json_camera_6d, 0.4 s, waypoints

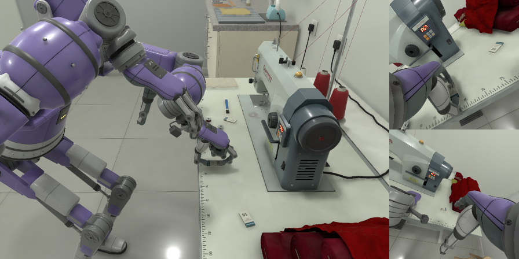R -54 -12 577, 0 84 54, 97 14 -21, 96, tips 15 -12 123, 21 106 124, 4 106 125, -13 107 122. L 55 102 806, 0 84 54, -100 1 -1, 24, tips 16 -20 106, 16 -74 107, 6 -44 65, -10 -41 58. Camera 541, 0 -84 -54
{"right": {"position": [-0.054, -0.012, 0.577], "rotation": [0.252, -0.522, 0.815, 0.968, 0.135, -0.213], "gripper": 0.096, "thumb": [0.015, -0.012, 0.123], "index": [0.021, 0.106, 0.124], "middle": [0.004, 0.106, 0.125], "ring": [-0.013, 0.107, 0.122]}, "left": {"position": [0.055, 0.102, 0.806], "rotation": [0.015, 0.536, -0.844, -1.000, 0.007, -0.013], "gripper": 0.024, "thumb": [0.016, -0.020, 0.106], "index": [0.016, -0.074, 0.107], "middle": [0.006, -0.044, 0.065], "ring": [-0.010, -0.041, 0.058]}}

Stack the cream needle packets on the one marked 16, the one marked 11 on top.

{"right": {"position": [-0.053, -0.013, 0.577], "rotation": [0.252, -0.522, 0.815, 0.968, 0.134, -0.213], "gripper": 0.096, "thumb": [0.015, -0.012, 0.123], "index": [0.021, 0.106, 0.124], "middle": [0.004, 0.106, 0.125], "ring": [-0.013, 0.107, 0.122]}, "left": {"position": [0.058, 0.107, 0.799], "rotation": [-0.029, 0.536, -0.844, -1.000, -0.017, 0.024], "gripper": 0.010, "thumb": [0.016, -0.022, 0.106], "index": [0.017, -0.071, 0.106], "middle": [0.006, -0.045, 0.065], "ring": [-0.010, -0.042, 0.057]}}
